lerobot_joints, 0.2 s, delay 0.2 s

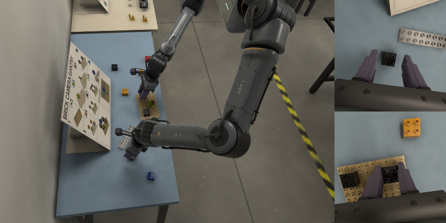R joints 8 16 -61 86 3 -65 -127, 367 -23 45, 33 3 -94, 12 -99 1, 31. L joints 31 53 -75 87 -29 -25 -109, 432 292 62, 30 -16 -94, -46 -89 0, 49. Torso joints 642. Base. Camera 414 840 1127, -12 -57 -82, -99 11 7
{"right_j1.pos": 8.2, "right_j2.pos": 16.0, "right_j3.pos": -61.2, "right_j4.pos": 85.7, "right_j5.pos": 3.3, "right_j6.pos": -64.6, "right_j7.pos": -127.1, "right_grip.pos": 33, "left_j1.pos": 31.2, "left_j2.pos": 52.7, "left_j3.pos": -75.2, "left_j4.pos": 87.2, "left_j5.pos": -28.9, "left_j6.pos": -24.7, "left_j7.pos": -108.6, "left_grip.pos": 52, "t1.pos": 642.2, "forward.pos": 0.0, "left.pos": 0.0, "turn_left.pos": 0.0}

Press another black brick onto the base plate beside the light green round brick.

{"right_j1.pos": 7.9, "right_j2.pos": 16.0, "right_j3.pos": -60.7, "right_j4.pos": 85.3, "right_j5.pos": 2.7, "right_j6.pos": -63.8, "right_j7.pos": -127.2, "right_grip.pos": 21, "left_j1.pos": 31.2, "left_j2.pos": 52.7, "left_j3.pos": -75.2, "left_j4.pos": 87.2, "left_j5.pos": -28.9, "left_j6.pos": -24.7, "left_j7.pos": -108.6, "left_grip.pos": 52, "t1.pos": 642.1, "forward.pos": 0.1, "left.pos": -0.1, "turn_left.pos": 0.0}
